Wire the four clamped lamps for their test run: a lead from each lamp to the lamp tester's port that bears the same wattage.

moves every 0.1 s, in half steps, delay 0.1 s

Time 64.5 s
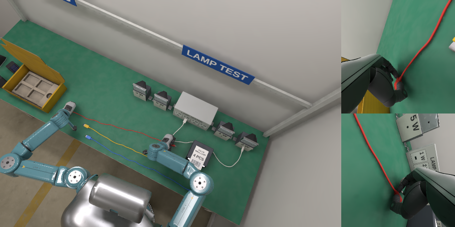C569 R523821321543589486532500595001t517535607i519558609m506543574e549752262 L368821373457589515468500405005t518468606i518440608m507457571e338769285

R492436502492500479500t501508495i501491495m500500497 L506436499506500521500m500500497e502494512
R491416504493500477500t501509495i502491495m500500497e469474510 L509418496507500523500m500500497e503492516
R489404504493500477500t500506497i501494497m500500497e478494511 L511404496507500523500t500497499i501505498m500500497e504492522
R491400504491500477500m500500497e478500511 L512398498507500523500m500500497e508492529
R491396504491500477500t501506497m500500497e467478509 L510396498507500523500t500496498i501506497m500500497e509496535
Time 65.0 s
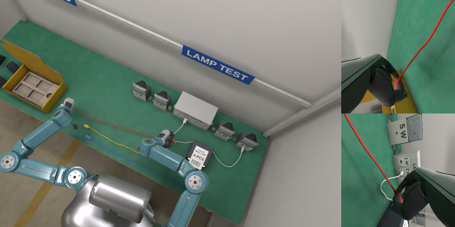C569 R522799321560578480532500595001t517535607i518557608m506543570e542747264 L370799373440577521467500405005t518468606i518440608m507456567e339768290

R491400504493500477500t501507496i502493496m500500497e458458504 L509402496507500523500t500494498i501507497m500500497
R490412502494500479500t501506497m500500497e456444497 L509412496508500521500t500494497
R492428502494500483500i501495497m500500497 L508428498506500517500t500493497i502508496m500499498
R494448501496500489500t500504498m500500497 L506448499504500511500
R496470503498500492500m500501498 L504470499502500508500t500496499i501505498m500499499
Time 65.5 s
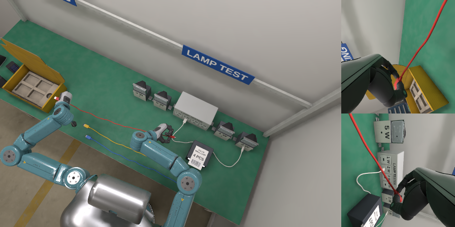C569 R520777322571566476532500595001t518535606i519557608m506543565e533737264 L372777372429566525467500406005t518468606i519440608m507456563e341765298

Lt500497499
Ri500496498m500501499
hold
L500500502m500500501
hold
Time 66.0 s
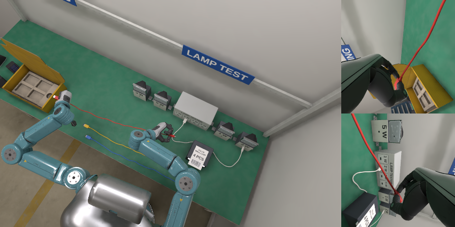C569 R520776322572564476532499595001t518534606i518557608m506545564e532736264 L372776372427564525467500406005t518468606i518440608m507455563e342765299

L500500500
hold
R502498500 L504500499
R512488500500498500500 L520500498500502500500
R522478500500496498500 L542500496500504498500
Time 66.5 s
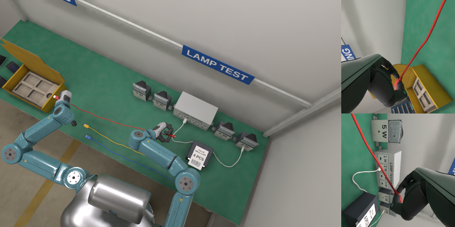C569 R521775322573564476532499595001t518534606i518557608m506545564e533735263 L373776372428564525467499406005t518468607i518440608m507455564e342765300

R537464501499494496500 L568498492498508498500e525504550
R547454501499490496500e530470469 L585498489498510498500e538504566
R553448499501490496500e530456457 L598498488498512498500
R553446497501490494500e526456456 L599496486496512499500
R540460498501492496500e522472467 L575496489498508500500
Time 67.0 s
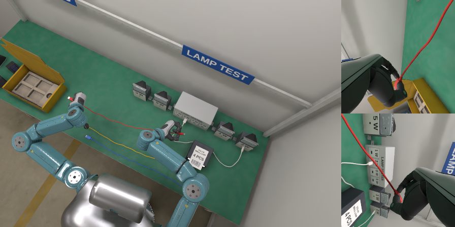C569 R532763322577561482524498597001t518535606i518557608m506545564e540727255 L395775369431566530458498409005t518468607i518440608m507455564e352765317

R529476500500494498500 L550500496498506500500
R518482500500496498500e508496490 L534502497e521492522
R514482499502496498500e510494488 L532500496498504498500e518484519
R516482499502496498500e507496493 L532498496500504498500e515476513
R518482500e510494488 L532500498500504500500e517478513
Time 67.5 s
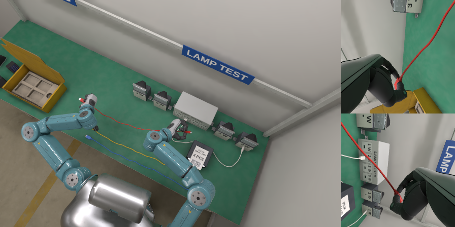C569 R538757322579560486520497598001t518535606i518557608m506545564e544725251 L406775368433566532454497411005t518468607i518440608m507455564e359763324

R527474501500496498500 L548498494500506500500e529472521
R543460499499492496500 L576498491496510499500e550458535
R555448499501490494500e534496468 L600496488496512499500e568444541
R558444496501490494500 L607498486498512498500e580444541
R557446499501488494500 L605498487497512496500
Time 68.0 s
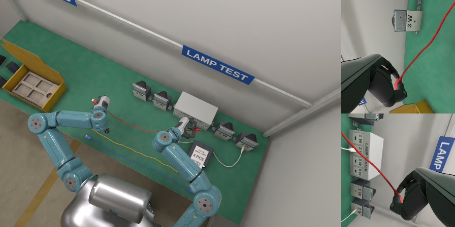C569 R548748322581557490514497599001t518535606i518557608m506545564e548723246 L424774366435567536448496415005t518468607i518440608m507455564e369754331

R557442499501488494500 L605498487495514497500e585454528
R557442499501490494500 L605498487496514499500e586450519
R557444499501490494500 L605498487498514498500e586450511
R557444499501488494500t501505498i501495497 L604498487497514496500i501505497e587456505
R557444499501488494500 L604498487497516496500t500495498i501506497m500500499e586464501
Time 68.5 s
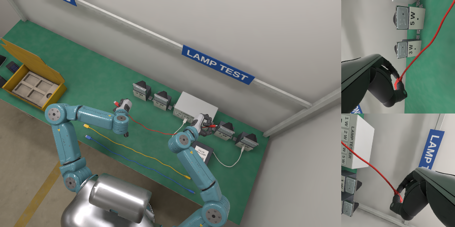C569 R563733322585553499504496600001t518535606i518557608m506545564e555722237 L452774363441569541438494421005t518468607i518440608m507455564e392741338

R555444497500488492500 L603500485495518497500i501507496
R552444494502488491500t501506497i501494497 L602502481495522497500t500494497
R547444492503488493500t501507496i502493496 L600504478493528497500t500493497i501508496
R545446491501488494500t500507497i501494497m500501499 L597506476493534495500t501492496i502509495
R538448488500488492500t500506497i501495497 L589506476491536496500e542500497
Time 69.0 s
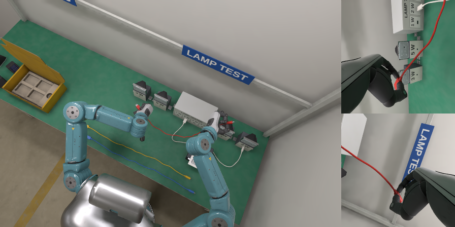C569 R577718321588548509493495600001t518535606i519557608m506545564e559721231 L480774358451572549424492436005t518468606i518440608m507455563e413735338

R534452487500488492500i500494496 L583508475491536496500e534500497
R532454487501488494500t501504498i501496497 L579508476493536495500e533516503
R533454489501488494500i501496498 L579508476493536495500
R533454489501490494500m500499501 L579510478491536496500
R532454487501490494500t500504498 L577508478491536496500t500493497i501508496
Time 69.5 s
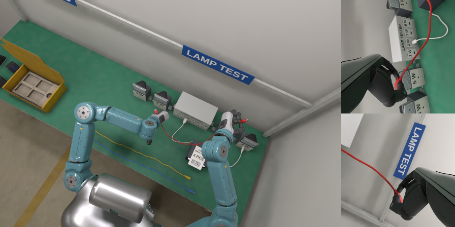C569 R587704318589541519481496598002t518535606i519557608m506545563e561720226 L504777351473578556406491467005t518468606i519440608m507455563e426739338

R532454485501488494500 L577508476491536496500i501509495
R532456487501488494500 L579508476491536496500t500492497
R534454489501490494500 L579510478491536496500e534512495
R533454489501490494500e490488500 L577510478493536495500t500493497i502508496e536516495
R530454488501488494500e488486500 L577508478493536493500t500492496i502509495e540522494
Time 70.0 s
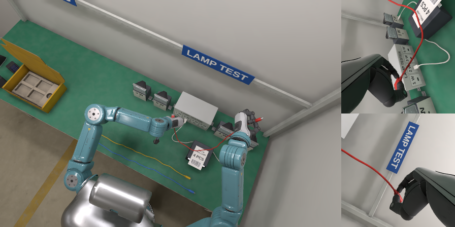C569 R595693315589537528472496596001t518535606i519557608m506545564e561720225 L524779346491583556400492496005t518468607i518440608m507455563e434742338

R532454487501488494500 L577508478491536494500
R531456490501490494500 L578512480491536496500
R529458492500490492500t500505498i501495497 L576516481491536496500
R512472498500488492500t500504498i500496498 L565534487493534495500
R490494510502486491500 L549562498493530495500
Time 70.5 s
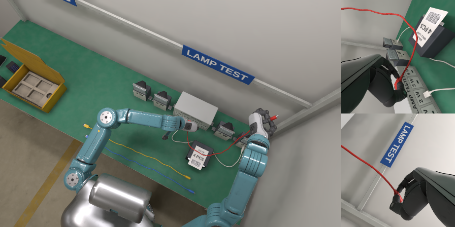C569 R602680313587531538460498592001t518535606i519557608m506545564e555716229 L546784339513587547405497532005t518468606i519440608m507455563e448752335

R475514519500486492500 L530578508495524497500
R473522520501490494500i501496498 L515570511497518496500t500493497i501508495e504544507
R477516515501494496500 L504550509498512498500t500496498i501505497
R484510509500496498500 L499530506t500497499
R493506506 L501516504500502500500
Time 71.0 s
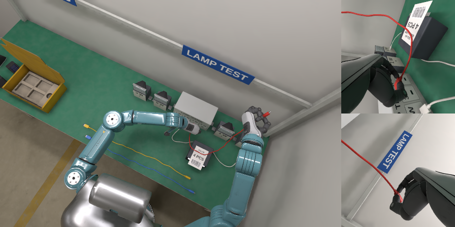C569 R597684317585526545453500588001t518535606i519557608m506545564e560719226 L551799341521588542411500545005t518468606i519440608m507455563e449762336

hold
hold
hold
hold
hold
